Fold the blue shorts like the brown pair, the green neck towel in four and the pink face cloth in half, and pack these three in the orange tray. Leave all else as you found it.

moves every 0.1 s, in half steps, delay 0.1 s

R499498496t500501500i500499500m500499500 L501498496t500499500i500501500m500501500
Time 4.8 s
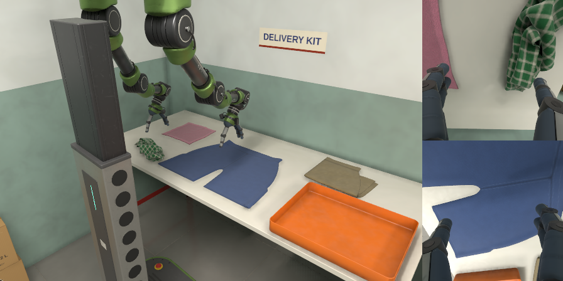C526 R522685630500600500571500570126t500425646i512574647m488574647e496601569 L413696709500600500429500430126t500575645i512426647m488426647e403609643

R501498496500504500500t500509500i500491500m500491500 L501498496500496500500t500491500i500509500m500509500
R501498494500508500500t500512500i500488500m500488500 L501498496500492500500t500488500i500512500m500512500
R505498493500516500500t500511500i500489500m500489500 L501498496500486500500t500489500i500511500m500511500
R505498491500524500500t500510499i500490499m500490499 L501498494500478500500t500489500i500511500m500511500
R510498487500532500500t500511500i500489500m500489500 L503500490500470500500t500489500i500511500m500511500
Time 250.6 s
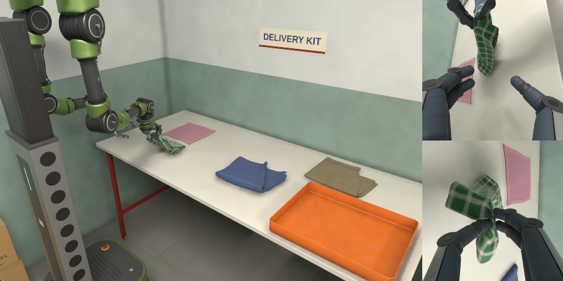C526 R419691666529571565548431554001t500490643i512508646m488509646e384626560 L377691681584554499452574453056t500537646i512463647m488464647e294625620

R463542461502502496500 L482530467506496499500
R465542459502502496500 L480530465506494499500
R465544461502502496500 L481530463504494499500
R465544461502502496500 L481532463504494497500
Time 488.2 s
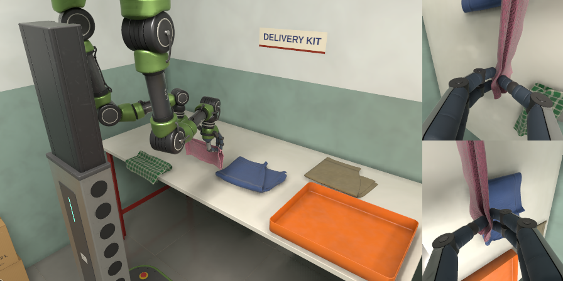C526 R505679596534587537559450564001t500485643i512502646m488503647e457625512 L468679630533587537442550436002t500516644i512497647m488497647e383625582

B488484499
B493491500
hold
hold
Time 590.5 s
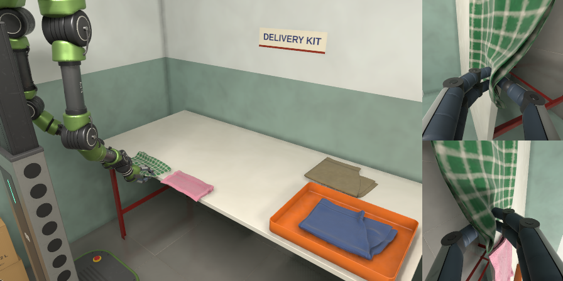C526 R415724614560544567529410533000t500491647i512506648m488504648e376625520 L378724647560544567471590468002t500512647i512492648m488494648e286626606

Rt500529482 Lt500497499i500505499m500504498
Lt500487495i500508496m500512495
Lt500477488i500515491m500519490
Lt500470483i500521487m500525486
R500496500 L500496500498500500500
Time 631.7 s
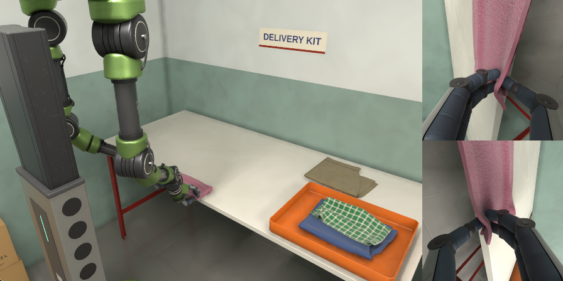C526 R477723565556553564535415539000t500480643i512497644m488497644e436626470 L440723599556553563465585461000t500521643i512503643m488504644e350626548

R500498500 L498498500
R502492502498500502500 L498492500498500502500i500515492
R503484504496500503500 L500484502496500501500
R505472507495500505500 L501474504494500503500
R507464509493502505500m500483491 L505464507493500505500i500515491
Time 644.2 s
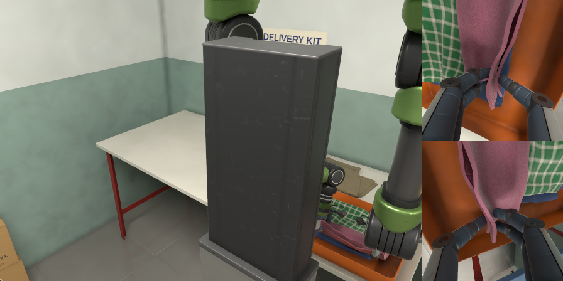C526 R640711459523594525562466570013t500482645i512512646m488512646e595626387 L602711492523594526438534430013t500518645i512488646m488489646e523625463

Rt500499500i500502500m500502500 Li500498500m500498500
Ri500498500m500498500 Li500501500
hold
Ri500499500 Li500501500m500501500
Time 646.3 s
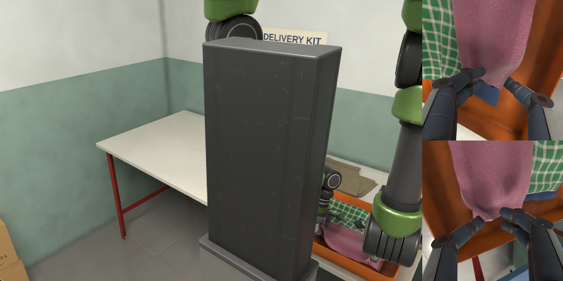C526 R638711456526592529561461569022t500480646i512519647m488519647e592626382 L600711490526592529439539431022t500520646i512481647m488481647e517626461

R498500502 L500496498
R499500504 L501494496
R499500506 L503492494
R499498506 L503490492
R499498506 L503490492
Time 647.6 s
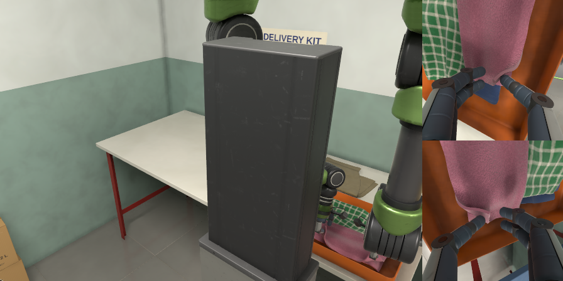C526 R639712459526592529561461569022t500480646i512519647m488519647e594626384 L601708488526592529439539431022t500520646i512481647m488481647e517626461

hold
hold
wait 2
R496500498t500505500i500495500m500495500 L498502498t500494500i500505500m500505500
R494502497 L497504496
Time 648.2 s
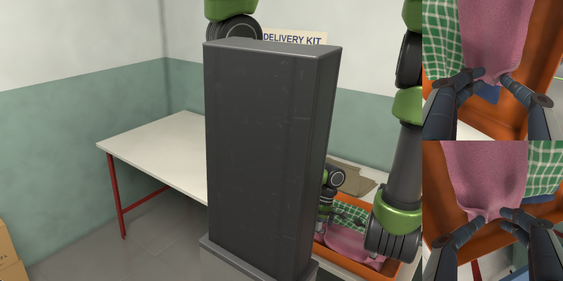C526 R639712459526592529561461569022t500480646i512519647m488519647e594626384 L601708487526592529439539431022t500520646i512481647m488481647e517626461

Rt500505500i500495500m500495500 L497504494t500494500i500505500m500505500
R494502497t500505500i500495500m500495500 L497504492t500494500i500505500m500505500
R494502497t500505500i500495500m500495500 L499504494t500494500i500505500m500505500
R492502497t500505500i500495500m500495500 L499506494t500494500i500505500m500505500
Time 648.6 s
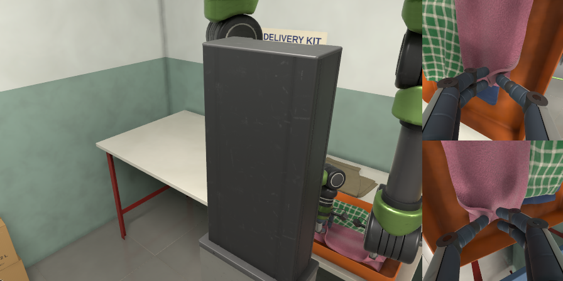C526 R638712459526592529561461569010t500486646i512513647m488513647e594626384 L601709487526592529439539431008t500512646i512487647m488487647e517626461

R492502497t500505500i500495500m500495500 L499506494t500494500i500506500m500505500
R492502497t500505500i500495500m500495500 L499504494t500494500i500506500m500505500
R494502497t500505500i500495500m500495500 L499504494t500494500i500506500m500505500
R494502497t500506500i500495500m500495500 L497504494t500494499i500507499m500506499
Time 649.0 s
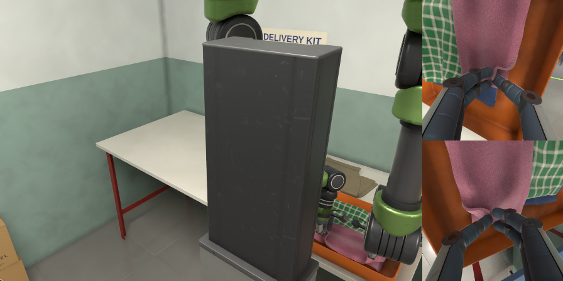C526 R637713458526592529561461569000t500492646i512507647m488507647e594626383 L601710486526592529439539431000t500507647i512492648m488492647e517626461

Rt500506500i500494500m500495500 Lt500497498i500508499m500507499
R496500498t500503500i500497500 Lt500497498m500507499
Rt500512494i500490496m500490496 Lt500489495i500508496m500506497
Rt500522487i500482491m500482491 Lt500478489i500514492m500513493
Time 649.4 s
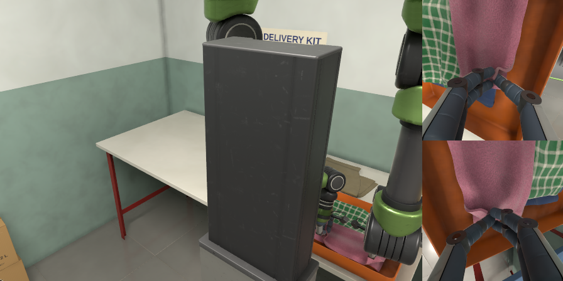C526 R637713458526592529561461569000t500495647i512504648m488504648e593626383 L601710485526592529439539431000t500508647i512495648m488495648e517626461

Rt500528481i500477487m500477487 Lt500469482i500521487m500520488
Lt500469481i500523487m500522488
Rt500524484 Lt500471481m500521488
hold
Rm500481489
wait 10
R500498498t500519487i500484490m500484490 L498498500500500502500
R500496498498500502500t500502496i500499497m500500497 L496498499498500504500
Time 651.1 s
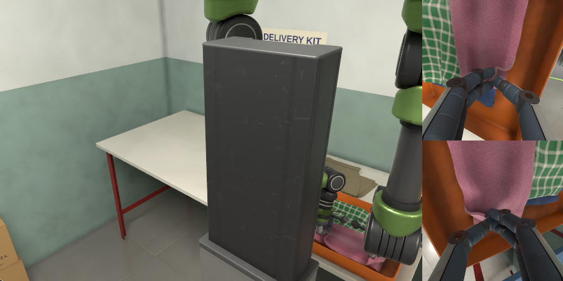C526 R637713458526592529561461569000t500501643i512500646m488500646e593626383 L601710485526592529439539431000t500504646i512495647m488495647e517626461

R500494498496500503500t500480502i500513500m500513500 L494496501495500505500
R500490498493500505500t500474502i500527501m500527501 L494496503493500505500
R500488498493500507500t500477503 L491496505491500507500
R502486498491500509500t500484501m500517501 L489496505491500509500
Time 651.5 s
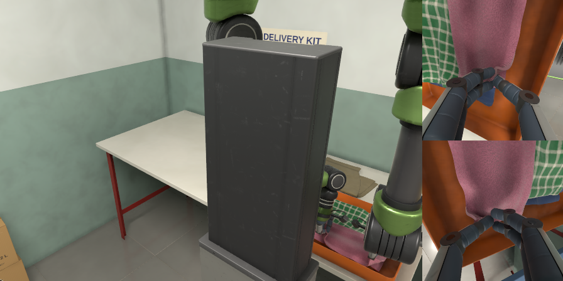C526 R637712458524593527562464570007t500487644i512511646m488511645e594626384 L600710485524593527438536430000t500504646i512495647m488495647e518626461

R502484496489500511500 L487496504489500509500
R501484496489500511500 L487498504489498509500
R501482496491500509500t500498500 L489498505491498509500
R501482496491500507500 L489500505491500509500
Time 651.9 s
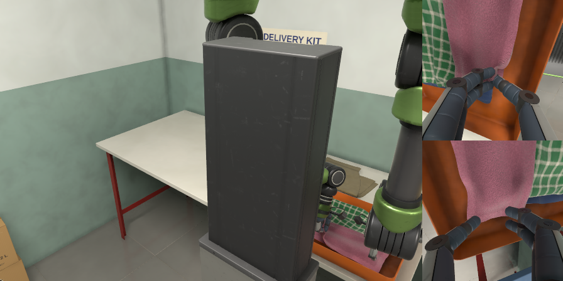C526 R637710457519596521564472572039t500472645i512528647m488528647e596626387 L599709486519596521437529428000t500504646i512495647m488495647e520626462

R501482496491500507500 L489500507493500507500
R501482496491500507500 L489502507493500507500
R501482496493500507500 L491502505493500507500
R501484496493500505500 L494502503493500505500
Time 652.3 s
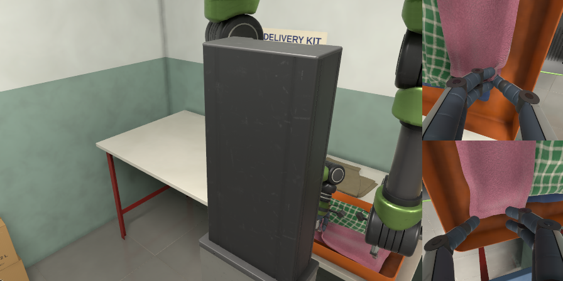C526 R637707457514598516565478573040t500471645i512528647m488528647e597626389 L597710487515597517436522427000t500504646i512495647m488495647e522626463

R500488498496500503500 L496500503496500503500
R498492498 L494500501498500504500
R498494498498500502500
L496500499
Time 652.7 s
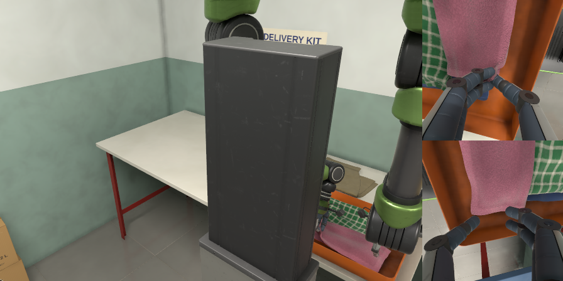C526 R638705456512598513565482574040t500471645i512528647m488528647e598626391 L596710488512598514435518426000t500504646i512495647m488495647e524625464

hold
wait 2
L498498502t500477485i500517490m500516491
L496498503t500501496i500496498m500495498
L493498505t500526500i500478500m500477501
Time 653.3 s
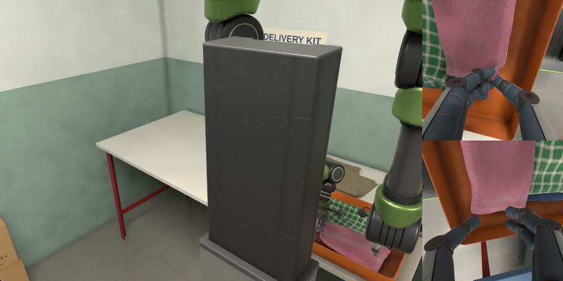C526 R638705456511599513565483574040t500471645i512528647m488528647e598626391 L596710488511598513435518426000t500504646i512495647m488495647e524625464

L491500505t500540501i500464501m500462501
L491500505t500539500i500465500m500464500
L491500505t500521499i500478499m500479499
Lt500507499i500491499m500492499
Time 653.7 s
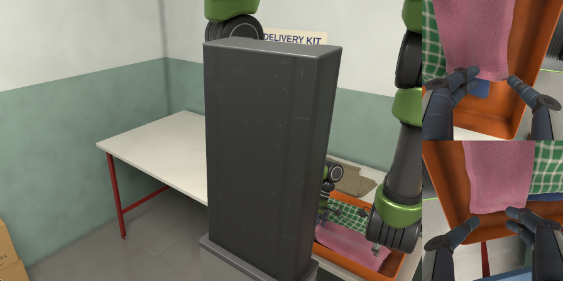C526 R638705456511599513565483574040t500471645i512528647m488528647e598626391 L595710489511598513435518426055t500538646i512466648m488465647e524625464

hold
Lt500499500
hold
L498496500
L496492503
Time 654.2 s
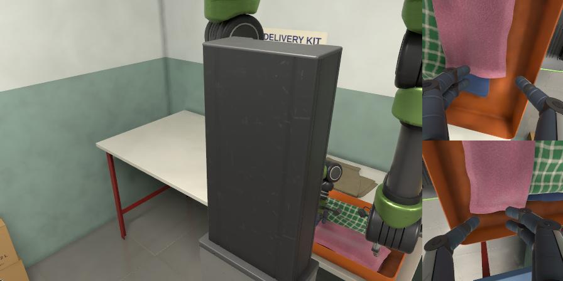C526 R638705456511599513565483574040t500471645i512528647m488528647e598626391 L594710490511598513435518426070t500544645i512457647m488457646e523625464

L495488507
L493486511
L494482513500500498500
L496478516
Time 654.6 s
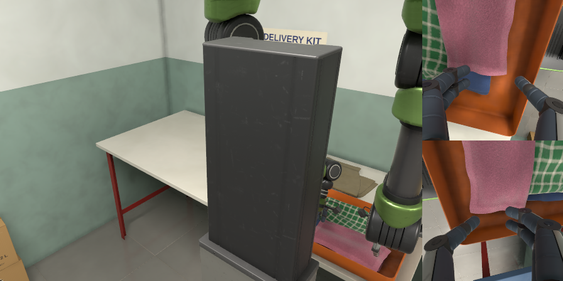C526 R638705456511599513565483574040t500471645i512528647m488528647e598626391 L594709491511598513435517426070t500544645i512457647m488457646e523625464

L498476518502500496500
L500474518504500497500
L502476518507500495500
L504476519507500495500
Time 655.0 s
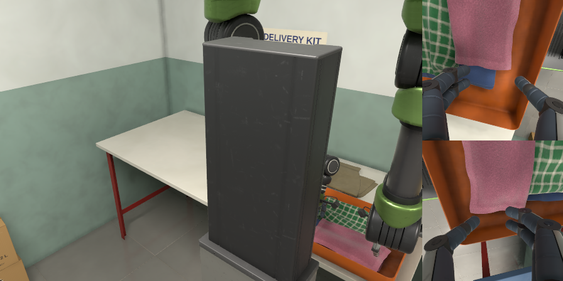C526 R638705456511599513565483574040t500471645i512528647m488528647e598626391 L593705494513598514435519426070t500544645i512457647m488457646e521626464

L506478519507500495500
L510480519507500495500
L512482520507500493500
L514482520507500493500
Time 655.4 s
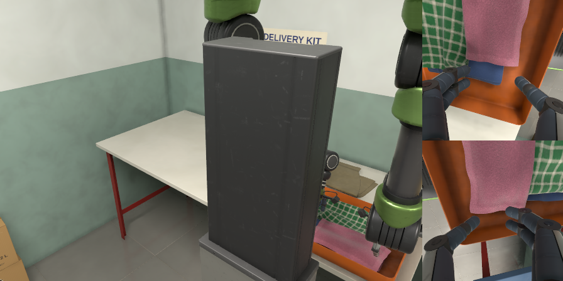C526 R638705456511599513565483574040t500471645i512528647m488528647e598626391 L595701497516597518436524427070t500544645i512457647m488457646e521626463

L512486518507500495500
L510488515507500495500
L509492511
L507494509504500497500
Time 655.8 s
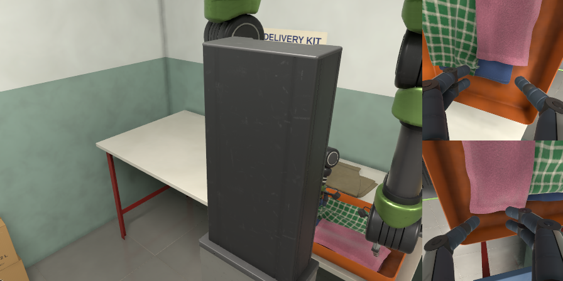C526 R638705456511599513565483574040t500471645i512528647m488528647e598626391 L597699501519596522437529428070t500544645i512457647m488457646e521626464

hold
hold
hold
hold
L501500504
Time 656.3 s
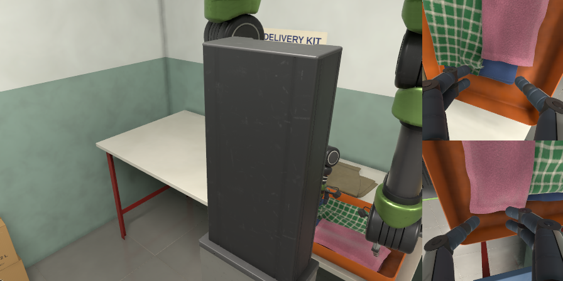C526 R638705456511599513565483574040t500471645i512528647m488528647e598626391 L598698502520595523437531429070t500544645i512457647m488457646e521626464

L505502509502500498500
L510504517
L511508524504500497500
L516512530505500495500
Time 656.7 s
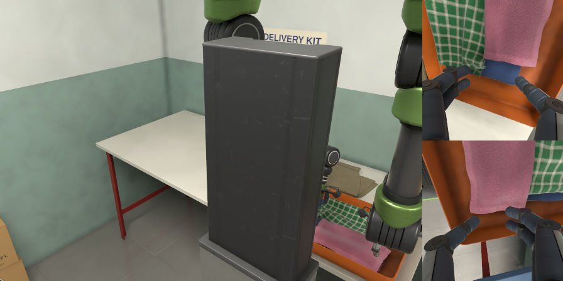C526 R638705456511599513565483574040t500471645i512528647m488528647e598626391 L599699504521595524437532429070t500544645i512457647m488457646e522626464

L520516535507500493500
L522522535507500493500
L522524535507500495500
L522526533507500495500
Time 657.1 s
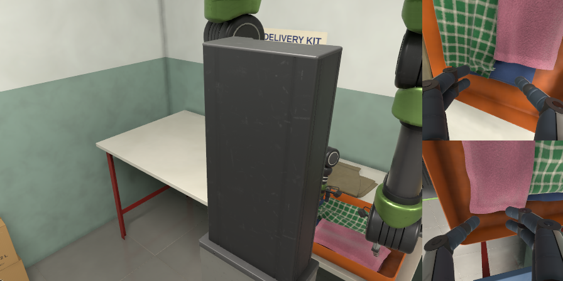C526 R638705456511599513565483574040t500471645i512528647m488528647e598626391 L603702510524593528438537430070t500544645i512457647m488457646e525625466

L522528531507500493500
L522530529507500493500
L521532525507500493500
L518532520507500495500
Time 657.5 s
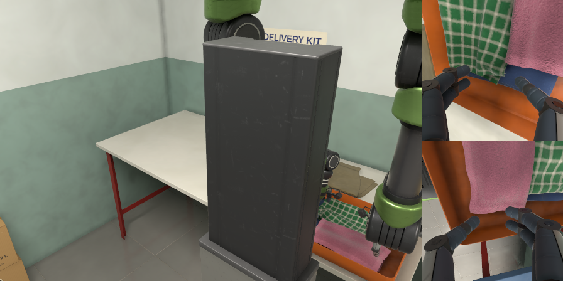C526 R638705456511599513565483574040t500471645i512528647m488528647e598626391 L607707516527591531440541432070t500544645i512457647m488457646e529624469

L514530516
L511524511504500497500
L509516509
L503510504
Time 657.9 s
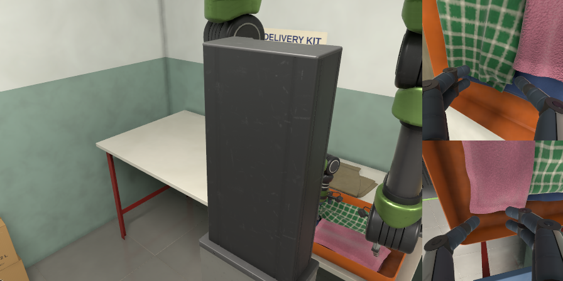C526 R638705456511599513565483574040t500471645i512528647m488528647e598626391 L610712519529589534441545433070t500544645i512457647m488457646e533623472

hold
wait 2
L500500498
L500500500
L502502500
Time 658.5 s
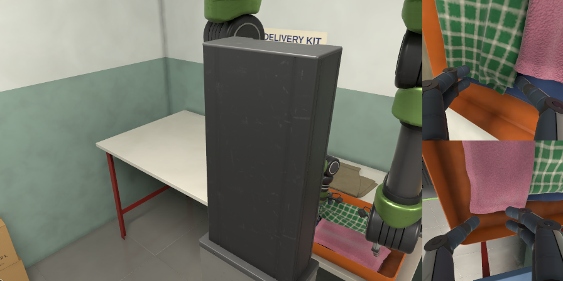C526 R638705456511599513565483574040t500471645i512528647m488528647e598626391 L610713519530589534441545433070t500544645i512457647m488457646e534623472

L504502502
L505502505
L505502505
L505500505
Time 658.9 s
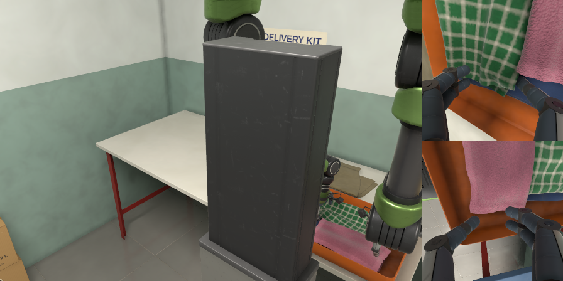C526 R638705456511599513565483574040t500471645i512528647m488528647e598626391 L611714520530589534441545433070t500544645i512457647m488457646e535622473

L505500505
L507498507
L505498509
L505498509
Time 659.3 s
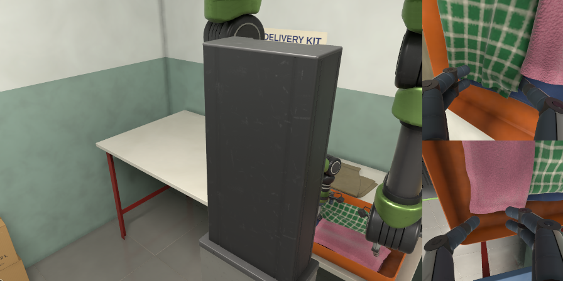C526 R638705456511599513565483574040t500471645i512528647m488528647e598626391 L612714521530589534441545433070t500544645i512457647m488457646e537622474

L505498509
L503498508
L499498508
L495496507
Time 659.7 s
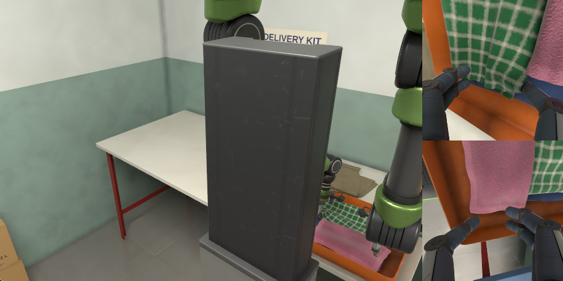C526 R638705456511599513565483574040t500471645i512528647m488528647e598626391 L613714523530589534441545433070t500544645i512457647m488457646e539621475

L493496507
L491496507
L491496507
L491496507
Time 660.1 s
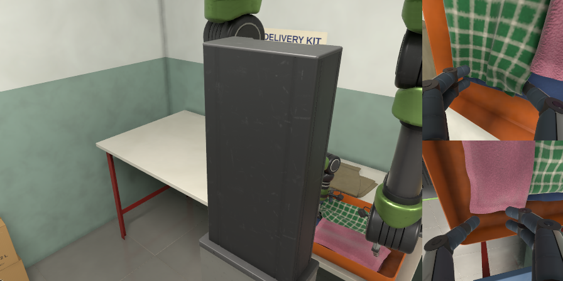C526 R638705456511599513565483574040t500471645i512528647m488528647e598626391 L612714524530589534441545433070t500544645i512457647m488457646e538621475

L491494507
L491496505
L491496505
hold
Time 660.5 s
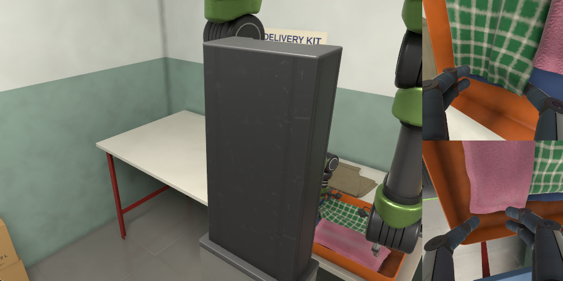C526 R638705456511599513565483574040t500471645i512528647m488528647e598626391 L611713525530589534441545433070t500544645i512457647m488457646e538621475

L494498503
hold
hold
hold
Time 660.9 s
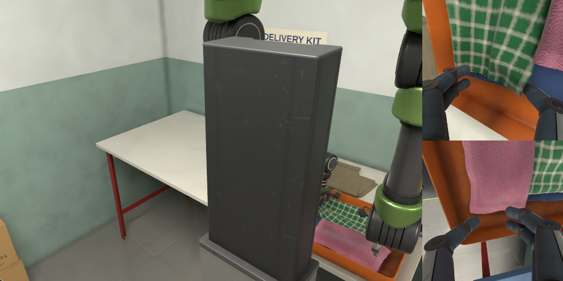C526 R638705456511599513565483574040t500471645i512528647m488528647e598626391 L610713526530589534441545433070t500544645i512457647m488457646e537621475

hold
L498498500
hold
L496496503
L491496505
L489496507
L489496507
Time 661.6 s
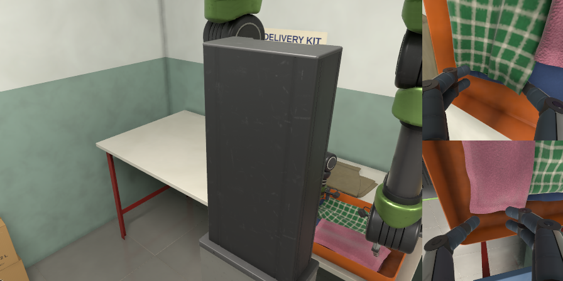C526 R638705456511599513565483574040t500471645i512528647m488528647e598626391 L610713527530589534441545433070t500544645i512457647m488457646e537621476

L489496507
L487496504
L486496502
L484496500
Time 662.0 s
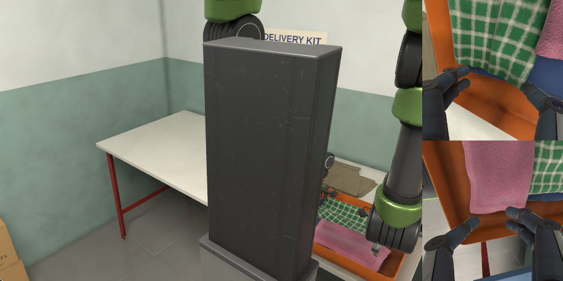C526 R638705456511599513565483574040t500471645i512528647m488528647e598626391 L608712528530589534441545433070t500544645i512457647m488457646e536622475

L484496500
L484496498
L484496496
L487496494
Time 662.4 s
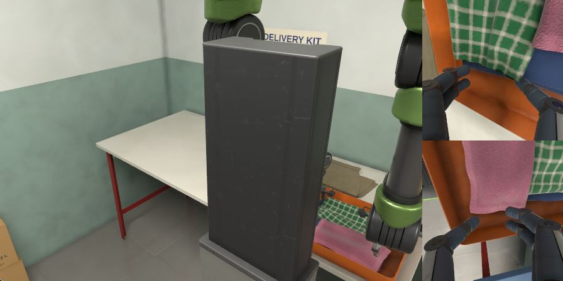C526 R638705456511599513565483574040t500471645i512528647m488528647e598626391 L605712528530589534441545433070t500544645i512457647m488457646e533623474

L487496494
L485498494
L485498494
L487496492
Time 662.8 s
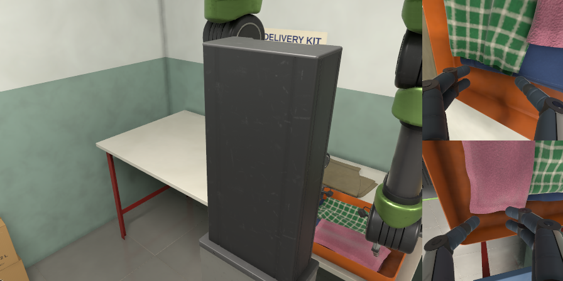C526 R638705456511599513565483574040t500471645i512528647m488528647e598626391 L603711527530589534441545433070t500544645i512457647m488457646e531623473

L489494491
L491490491
L491488491
L493488493
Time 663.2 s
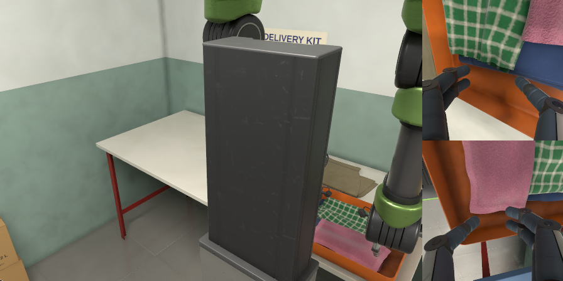C526 R638705456511599513565483574040t500471645i512528647m488528647e598626391 L601710526530589534441545433070t500544645i512457647m488457646e529624471

L493488495
L495488495
L495486495
L495486493
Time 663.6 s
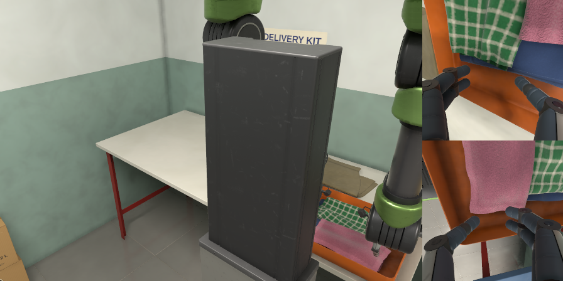C526 R638705456511599513565483574040t500471645i512528647m488528647e598626391 L601708525530589534441545433070t500544645i512457647m488457646e527624470

L495486493
L495486493
L497484496
L497486496
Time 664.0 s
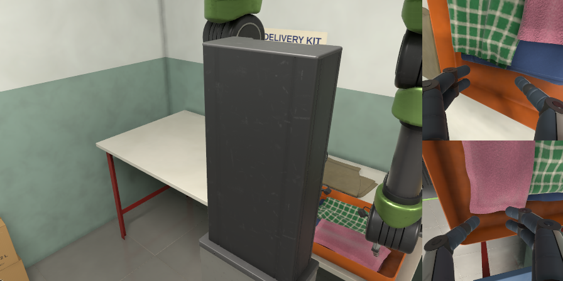C526 R638705456511599513565483574040t500471645i512528647m488528647e598626391 L600706524530589534441545433070t500544645i512457647m488457646e526625469

L499486496
L499486494
L499484494
L499486494
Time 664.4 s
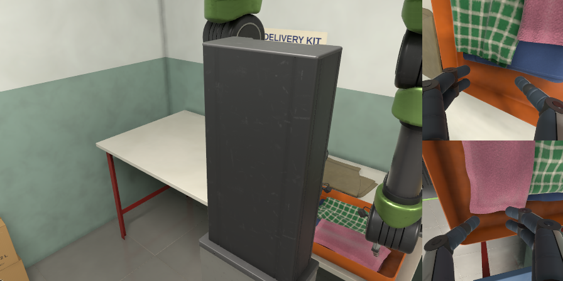C526 R638705456511599513565483574040t500471645i512528647m488528647e598626391 L600704524530589534441545433070t500544645i512457647m488457646e525625468

L499488494
L501488496
L501490496
L498492498
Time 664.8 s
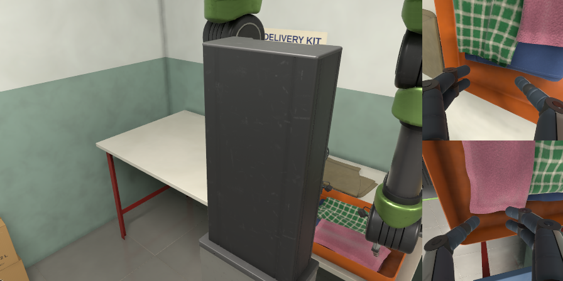C526 R638705456511599513565483574040t500471645i512528647m488528647e598626391 L600702523530589534441545433070t500544645i512457647m488457646e524625468

L498496498
hold
hold
R498488500504500497500t500492500i500508500m500509500 L499488496502500498500t500508500i500492500m500492500
R498476500509500493500t500483500i500517500m500517500 L499476494t500517500i500483500m500484500
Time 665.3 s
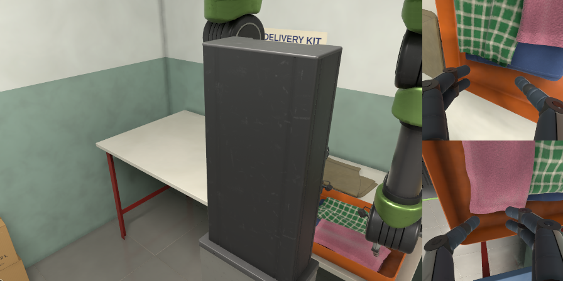C526 R638705456511599513565483574040t500471645i512528647m488528647e598626391 L600701523530589534441545433070t500544645i512457647m488457646e524625468

R498458498516500488500t500476500i500524500m500524500 L498460488504500497500t500522500i500476500m500477500
R498444498520500482500t500473500i500527500m500527500 L496450483504500497500t500523500i500480501m500480501
R496430498525500477500t500476500i500528499m500528499 L491438475505500495500
R496420498530500474500t500477500i500522500m500522500 L490428470507500493500t500509500i500492500m500491500
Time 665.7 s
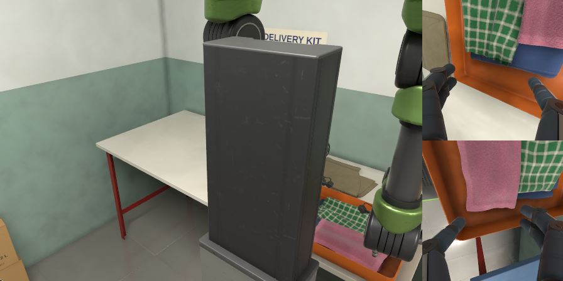C526 R638698457519596522564471572095t500443646i512555647m488555647e595626386 L600695521531588536442548434120t500570646i512432647m488432647e521626466

R497418496532500472500i500514499m500514499 L486424464507500493500i500495499
R494418497532500472500t500492499 L485424460509500493500m500497499
R492422497525500475500 L480428451511500491500
R490424499521500480500m500501500 L475430444513500490500
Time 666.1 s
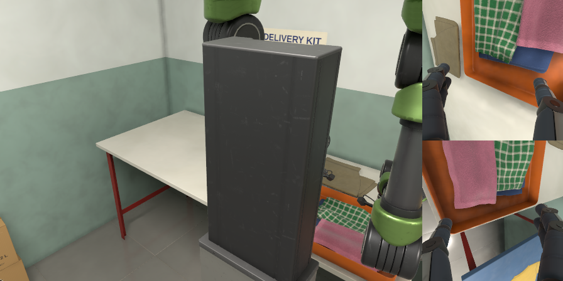C526 R637684457533586538557450565126t500425646i512573647m488573647e588625373 L598682515535585540444553436126t500575646i512426647m488426647e515626461

R488428500516500486500 L470434438514500488500
R486434500516500488500 L466438435514500486500
R484444500513500490500 L463448439512500487500
R484454498511500489500 L467458445509500489500
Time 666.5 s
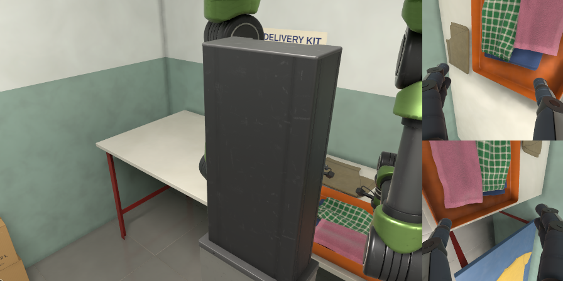C526 R636672457541579546552438559126t500425645i512573647m488574646e585623365 L593671505541579547448562441126t500575646i512426647m488426646e503626455

R486466498507500493500 L473470456507500493500
R490476499505500495500 L480478465507500495500
R494486499 L488486480
R496494499502500498500
